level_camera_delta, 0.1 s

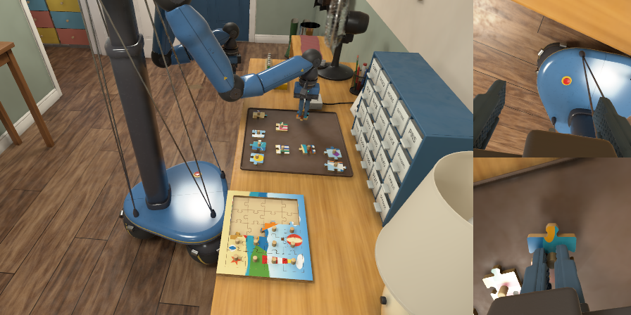R 276 694 1121, 0 100 0, 99 0 -15, 11. L -23 698 1434, 0 100 0, 13 0 -99, 94. Base. Camera 750, 0 64 77, 100 0 0

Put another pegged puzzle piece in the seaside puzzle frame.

R480500448500530500489 L500500500
